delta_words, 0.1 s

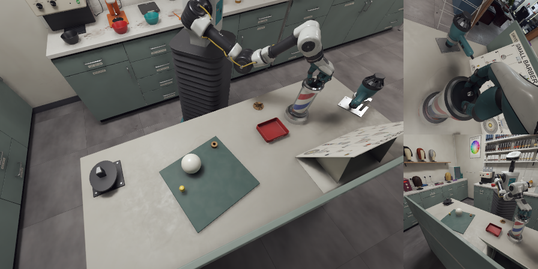R 489 595 688, 0 100 0, 99 0 -16, 21, tips 15 30 123, 24 67 125, 6 65 125, -10 42 56, -22 41 51. Base. Camera 841, -3 82 57, 100 4 0

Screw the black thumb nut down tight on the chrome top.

R right 1 down 3 away 1 cw 20 close 15t502517494i499490497m500491497r499501499l501500500 B500500500
